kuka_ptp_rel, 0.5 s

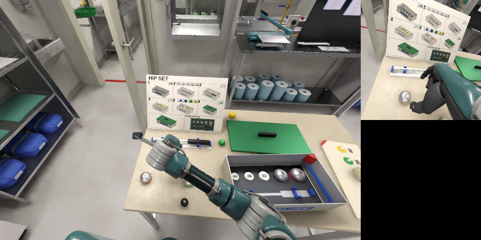R joints 37 0 -74 101 1 -92 91, 427 218 108, 3 29 -96, 99 -13 -1, 43, tips 15 7 124, 15 87 125, 6 43 74, -10 40 66, -21 39 59. Torso joints 773. Base. Camera 127 28 693, 63 24 -74, 36 -93 0

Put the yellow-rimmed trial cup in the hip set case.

PTP_REL {A1 4.58, A2 -1.36, A3 -10.06, A4 -7.05, A5 2.92, A6 5.19, A7 10.46}
GRIP(43.1)
